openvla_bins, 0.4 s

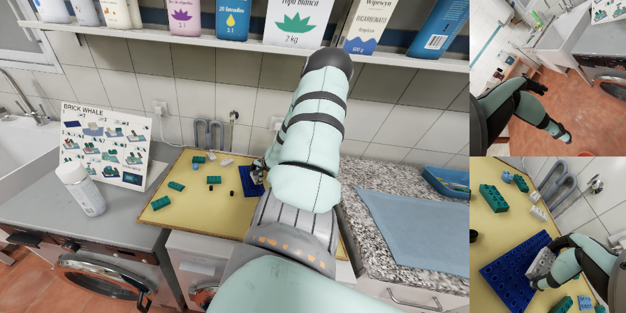R 93 87 751, -7 79 61, -30 -60 74, 59, tips 13 5 104, 20 76 105, 6 76 105. L -547 246 171, -7 79 61, 91 30 -28, 81, tips 13 10 103, 18 -89 104, 3 -90 105. Base. Head -66 36. Camera 1432, 7 -79 -61

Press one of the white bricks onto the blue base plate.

106 117 156 126 151 148 138 128 128 128 128 128 128 128 128 128 128 128 128 128 128 128 255 128 128 128 128 128 128 128 128 128 128 128 128 128 128
